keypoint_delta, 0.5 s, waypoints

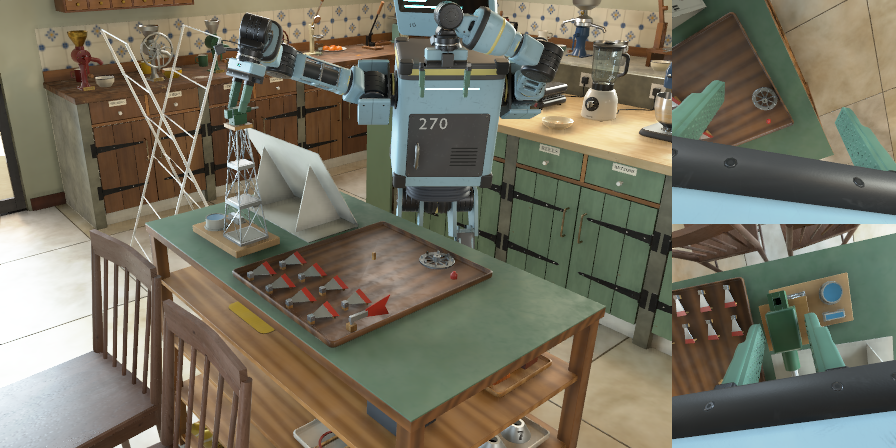R -267 402 1732, -26 94 -22, -65 0 76, 41. L 300 387 1822, 0 100 0, 100 0 -1, 110. Base. Camera 1692, 0 40 92, 100 1 0

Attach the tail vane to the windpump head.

R504438505477476462498497474 L500500500 B500500500
